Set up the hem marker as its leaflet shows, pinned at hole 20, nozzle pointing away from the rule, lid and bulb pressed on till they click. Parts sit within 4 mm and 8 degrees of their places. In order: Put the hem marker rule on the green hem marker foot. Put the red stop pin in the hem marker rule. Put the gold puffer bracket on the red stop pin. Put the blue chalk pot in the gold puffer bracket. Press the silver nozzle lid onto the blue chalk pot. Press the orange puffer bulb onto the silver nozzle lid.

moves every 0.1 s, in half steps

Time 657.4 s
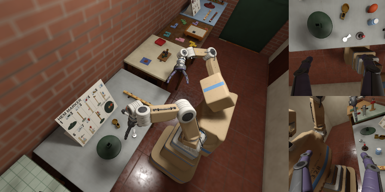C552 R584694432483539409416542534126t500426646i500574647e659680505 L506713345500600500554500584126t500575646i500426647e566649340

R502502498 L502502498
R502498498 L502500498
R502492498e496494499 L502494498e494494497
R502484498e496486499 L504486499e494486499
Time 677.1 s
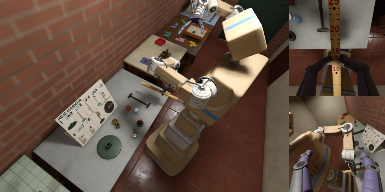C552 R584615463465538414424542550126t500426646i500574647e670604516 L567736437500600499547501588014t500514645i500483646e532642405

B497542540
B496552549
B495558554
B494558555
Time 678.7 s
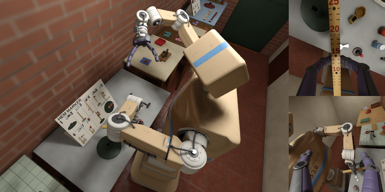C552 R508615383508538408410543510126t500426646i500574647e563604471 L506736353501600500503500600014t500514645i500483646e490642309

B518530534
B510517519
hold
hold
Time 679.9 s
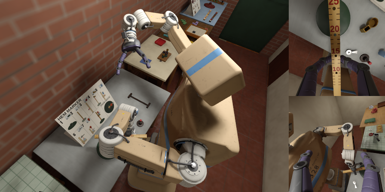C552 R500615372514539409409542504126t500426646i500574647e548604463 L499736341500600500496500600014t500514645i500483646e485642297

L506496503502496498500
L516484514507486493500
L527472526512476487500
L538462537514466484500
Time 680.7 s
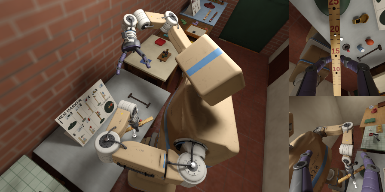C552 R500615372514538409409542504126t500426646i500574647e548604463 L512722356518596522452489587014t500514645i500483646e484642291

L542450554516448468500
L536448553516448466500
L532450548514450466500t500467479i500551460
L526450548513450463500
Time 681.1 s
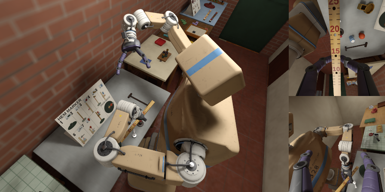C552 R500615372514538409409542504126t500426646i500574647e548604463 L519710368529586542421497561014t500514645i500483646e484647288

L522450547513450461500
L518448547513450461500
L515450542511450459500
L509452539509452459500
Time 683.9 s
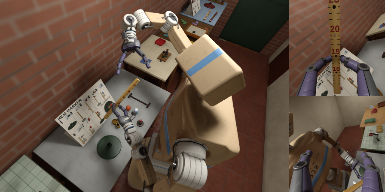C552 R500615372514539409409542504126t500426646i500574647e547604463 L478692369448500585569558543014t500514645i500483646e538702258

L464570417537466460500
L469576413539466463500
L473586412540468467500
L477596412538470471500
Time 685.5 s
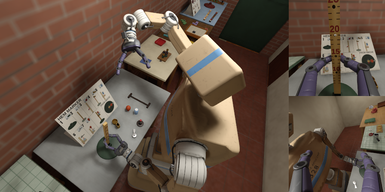C552 R500615372514539409409542504126t500426646i500574647e547604462 L467733336418494556557499582014t500514645i500483646e558705263

L502510500495498493500t500467480i500551459
L502510500493496493500
L502510500495496493500
L502512500
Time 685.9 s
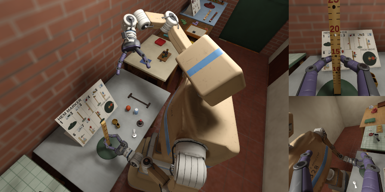C552 R500615372514539409409542504126t500426646i500574647e547604462 L467735336416500555555499584014t500514645i500483646e559705263

L500512500500500498500
L500512500
L502512500
L502512498
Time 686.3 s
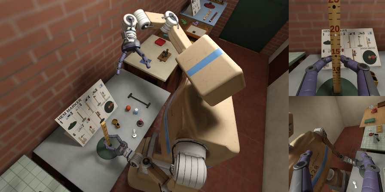C552 R500615372514539409409542504126t500426646i500574647e547604462 L467738337416501555555499584014t500514645i500483646e559705264

L502512498
L502512498
L502512500
L502512500
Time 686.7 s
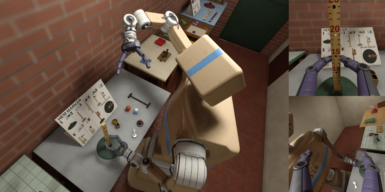C552 R500615372514539409409542504126t500426646i500574647e547604462 L467740337416501555555499584014t500514645i500483646e558705265

L502512500
L502510500
L502512498
L502512498
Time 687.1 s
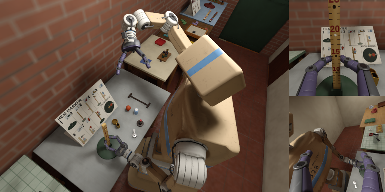C552 R500615372514539409409542504126t500426646i500574647e547604462 L467742337416501555555499584014t500514645i500483646e558705266

L502514498
L500512500
L500512500
L502512498
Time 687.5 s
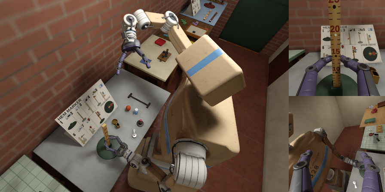C552 R500615372514539409409542504126t500426646i500574647e547604462 L467745337416501555555499584014t500514645i500483646e557705268

L502512498
L502512500
L502512500
hold
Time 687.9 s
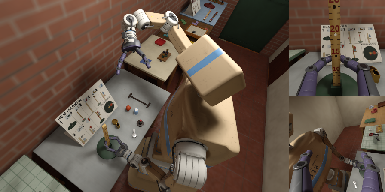C552 R500615372514539409409542504126t500426646i500574647e547604462 L467746337416500555555499584014t500514645i500483646e556705269

L502502498
hold
L502502498
hold
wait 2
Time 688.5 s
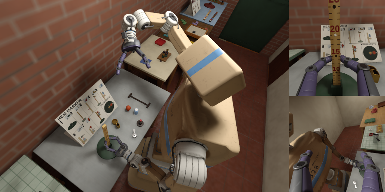C552 R500615372514539409409542504126t500426646i500574647e547604462 L467746337416501555555499584014t500514645i500483646e556705269

Lt500481491i500534482
Lt500498499i500504499
Lt500502500i500498500
Lt500503500i500496500
Lt500509500i500492500
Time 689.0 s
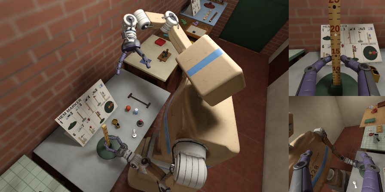C552 R500615372514539409409542504126t500426646i500574647e547604462 L467746337416501555555499584021t500517645i500480647e556705269

Lt500522500i500481499
Lt500517501i500485500
Li500491500
hold
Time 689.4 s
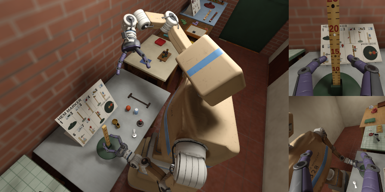C552 R500615372514539409409542504126t500426646i500574647e547604462 L467746337416501555555499584055t500536646i500464646e556705269

hold
hold
hold
L509502493
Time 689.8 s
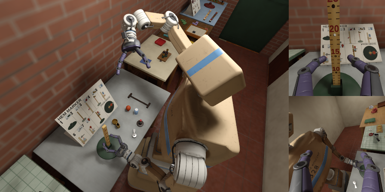C552 R500615372514539409409542504126t500426646i500574647e547604462 L467746337416501555555499584056t500537646i500464647e556705269

L522500485
L539500477498500500500
L558502473494504497500
L574502485487512492500
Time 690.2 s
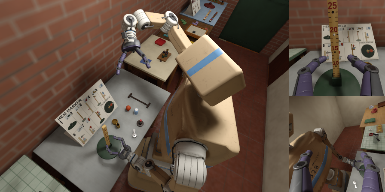C552 R500615372514538409409542504126t500426646i500574647e547604462 L474746332417503556556500583056t500537646i500464647e563704263

L589504513478524485500
L594504540472530482500
L592506556468534480500
L582506565468536480500
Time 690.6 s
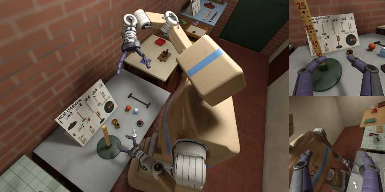C552 R500615371514538409409542504126t500426646i500574647e547604462 L494747340431525568571507570056t500537646i500464647e569701252

L574506566470538480500e476500485
L570506567470540480500
L568508569470542480500
L567510573472542480500
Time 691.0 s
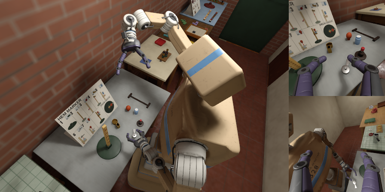C552 R500615371514539409409542504126t500426646i500574647e547604462 L510749355457549576589508545056t500537646i500464647e564702252

L569514579474542481500
L561518576476538483500
L544524566482532486500
L525528554487522488500
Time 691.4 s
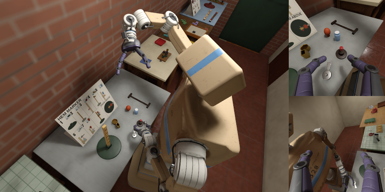C552 R500615372514539409409542504126t500426646i500574647e547604462 L523753370485566574598503518056t500537646i500464647e555705264

L509528539495512493500
L501522524
L499512510
hold
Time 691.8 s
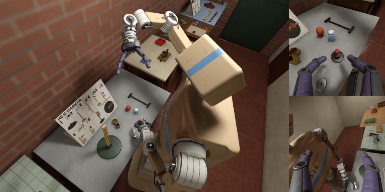C552 R500615372514539409409542504126t500426646i500574647e547604462 L524757376490568573599500513056t500537646i500464647e551706271

hold
hold
hold
L501508506t500495500i500505500
L500516514
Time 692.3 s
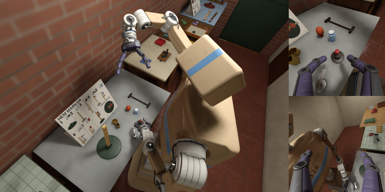C552 R500615372514539409409542504126t500426646i500574647e547604462 L523758378490568573599500513051t500534646i500466647e551706272

L499524524500502500500t500495500i500505500
L498530528t500494500i500505500
L498528528t500494500i500505500
L499524522t500494500i500505500
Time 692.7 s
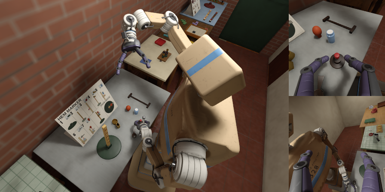C552 R500615372514539409409542504126t500426646i500574647e547604462 L523764383491568573599500512038t500527646i500472647e549705279

L500518516t500494500i500505500
L501512510t500494500i500505500
L501506504t500494500i500505500
Lt500494500i500505500
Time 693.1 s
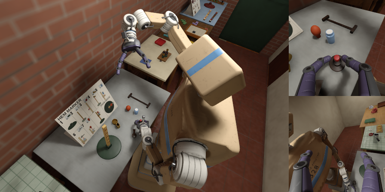C552 R500615372514539409409542504126t500426646i500574647e547604462 L523765386491568573599500512025t500519646i500478647e548705282

Lt500494500i500505500
L500502498t500494500i500505500
Lt500494500i500505500
Lt500494500i500505500
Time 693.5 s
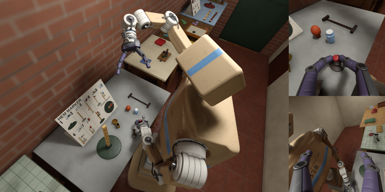C552 R500615372514538409409542504126t500426646i500574647e547604462 L523765386491568573599500512013t500512647i500483647e548705282

Lt500499499i500501499
Lt500494497i500510496
Lt500488494i500519492
Lt500484492i500524489
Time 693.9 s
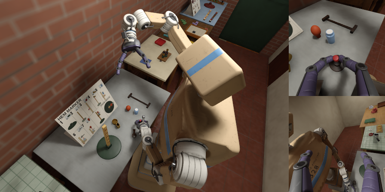C552 R500615372514538409409542504126t500426646i500574647e547604462 L523766386491568573599500512010t500511646i500484646e548705282

hold
L502498498
L502482498
L502464498
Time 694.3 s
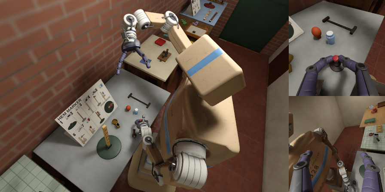C552 R500615372514538409409542504126t500426646i500574647e547604462 L523763386491568573599500512010t500511645i500484646e549705281

L502444498497504506500e492502487
L499432496496510514500
L489446474493520525500
L480470451490530535500
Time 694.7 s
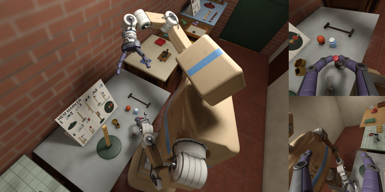C552 R500615372514538409409542504126t500426646i500574647e547604462 L521750382489570571599514501010t500511645i500484646e546705277

L472490434489534541500
L467502423489534541500
L468506421489534541500
L468504421489534541500
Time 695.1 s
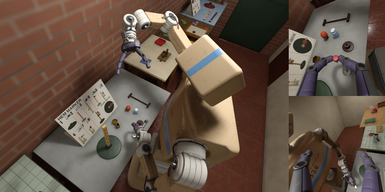C552 R500615372514538409409542504126t500426646i500574647e547604462 L514750366485572568587542474010t500511645i500484646e538703263

L468502421489534541500
L469502428489534539500e462470433
L469504426489534541500e466466433
L471504428489534541500e474466434
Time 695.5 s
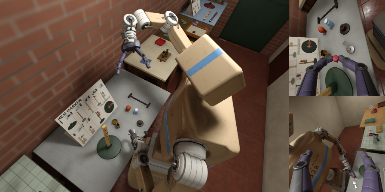C552 R500615372514538409409542504126t500426646i500574647e547604463 L507750350480572566562562451010t500511645i500484646e531697248

L471502428489534543500
L471498428489534541500
L471496426489534541500
L469494428489534541500
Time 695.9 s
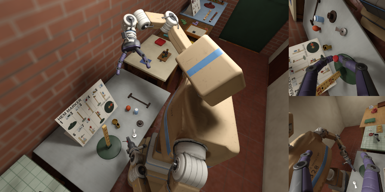C552 R500615371514539409409542504126t500426646i500574647e547604463 L500749334475571566526570434010t500511645i500484646e528690234

L469490428489534543500
L469484428489532543500
L472470432491532541500
L477452447491534541500
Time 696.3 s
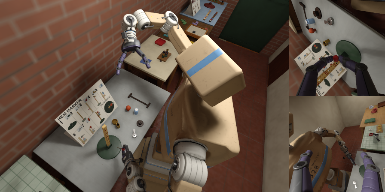C552 R500615371514539409409542504126t500426646i500574647e547604462 L493744319470568567487567427010t500511645i500484646e528679222

L477432475489534543500
L475426505489532541500
L462446525490528535500
L453476534493522525500
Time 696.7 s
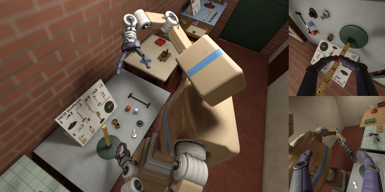C552 R500615371514539409409542504126t500426646i500574647e547604462 L486731321467564569454553428010t500511645i500484646e524672218

L456494533496512514500
L467500524499504506500
L484502512
hold
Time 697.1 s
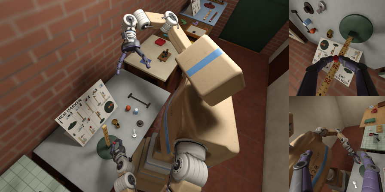C552 R500615371514539409409542504126t500426646i500574647e547604463 L480730325466563570449550430010t500511645i500484646e519674223

hold
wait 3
L502502500
L498502504
L495504505500502500500
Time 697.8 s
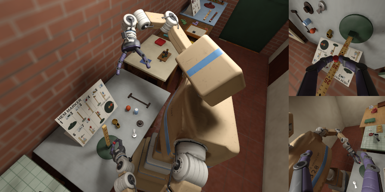C552 R500615371514539409409542504126t500426646i500574647e548604462 L479730326466564569449550430010t500511645i500484646e519674223

L495504505
L495502505
L493502505
L493502505
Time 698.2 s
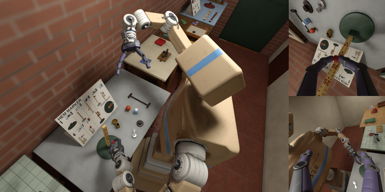C552 R500615371514539409409542504126t500426646i500574647e548604462 L478731327467564570449550430010t500511645i500484646e518675225

L493502507
L493500507
L493500505
L502502500
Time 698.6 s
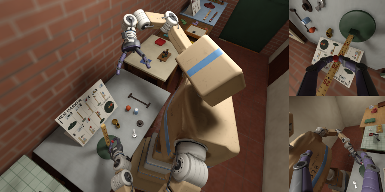C552 R500615371514539409409542504126t500426646i500574647e548604462 L476731328467564570449550430009t500511645i500484646e517675226

hold
L502502500
hold
hold
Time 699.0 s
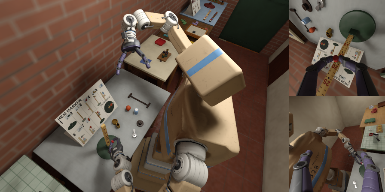C552 R500615371514539409409542504126t500426646i500574647e547604462 L476731328467564570449550430009t500511645i500485646e517676226

hold
L509500495
L515500490
L518502488
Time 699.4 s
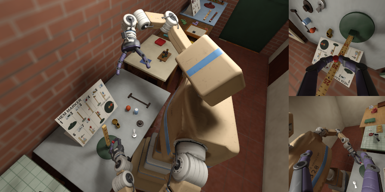C552 R500615371514539409409542504126t500426646i500574647e547604463 L478730327467564570449550430010t500511645i500485646e518675225

L518502488
hold
hold
hold
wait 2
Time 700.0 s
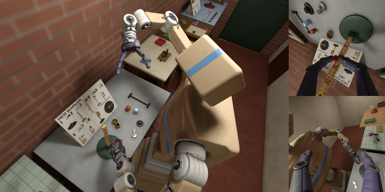C552 R500615371514539409409542504126t500426646i500574647e547604463 L480730325467564570449550430010t500511645i500485646e519674223

L500500502
L497500506
L495500507
L495500507
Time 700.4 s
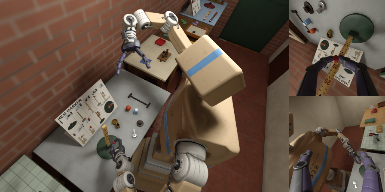C552 R500615371514539409409542504126t500426646i500574647e548604462 L479730326467564570449550430010t500511645i500485646e518675224

L495500505
L493502505
L491502505
L491502505
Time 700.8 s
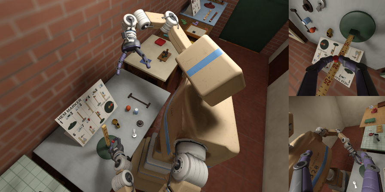C552 R500615371514539409409542504126t500426646i500574647e548604462 L477730328467564570449550430010t500511645i500485646e517675226

L493502507
L502502500
L502500498
hold
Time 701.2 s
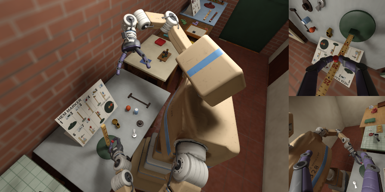C552 R500615371514539409409542504126t500426646i500574647e547604462 L476730328467564570449550430009t500511645i500484646e517675226

hold
hold
hold
L504502501
L508502497
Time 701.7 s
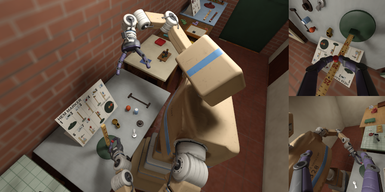C552 R500615371514539409409542504126t500426646i500574647e547604462 L477730328467564570449550430009t500511645i500484646e517676226

L515500492
L518500488
L518502488
hold
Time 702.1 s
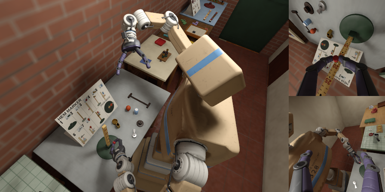C552 R500615371514539409409542504126t500426646i500574647e548604463 L480730326467564570449550430009t500511645i500484646e519675224

hold
hold
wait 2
L500500502
L498500504500502502500
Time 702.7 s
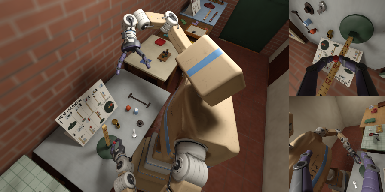C552 R500615371514539409409542504126t500426646i500574647e547604463 L480730326467564570449550430009t500511645i500484646e519675224

L495502505
L495502505
L493500507502500500500
L493500507
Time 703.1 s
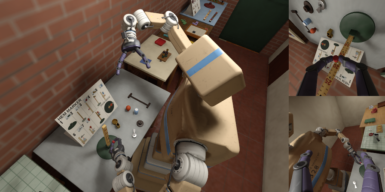C552 R500615371514539409409542504126t500426646i500574647e548604462 L478730327467563570448550431009t500511645i500484646e518675225

L493502505
L493502505
L493500507
L493500507
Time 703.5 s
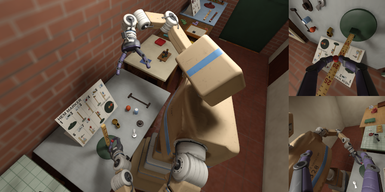C552 R500615371514539409409542504126t500426646i500574647e548604462 L476730329467563571448550431009t500511645i500484646e517676226

L493502505
L493502505
L493500505
L493500507
